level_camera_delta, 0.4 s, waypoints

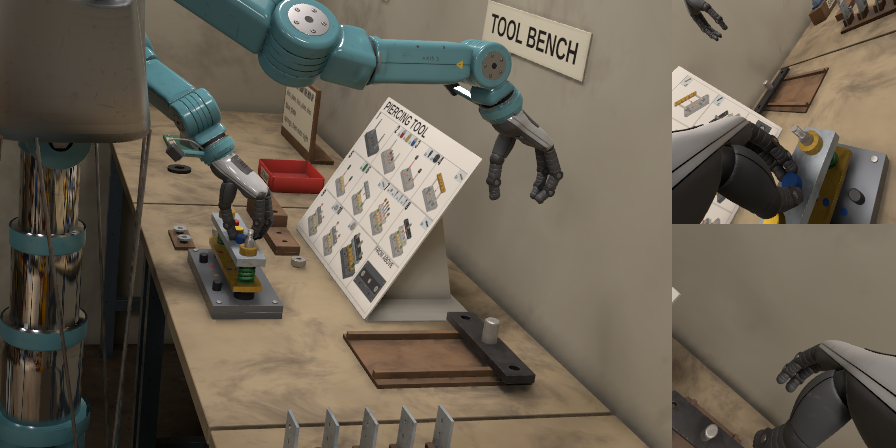R 331 408 1533, 0 100 0, 96 0 29, 58, tips 15 10 124, 24 83 125, 6 83 125. L -91 582 1688, 2 100 -1, -97 2 23, 14, tips 14 -32 124, 23 -60 125, 6 -62 125. Base. Camera 1520, 4 31 95, 99 -12 0

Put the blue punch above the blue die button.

R497510500500500500499t500500500i500501500m500500500 L500498500500500500502t500501500i500499500m500499500 B500500500
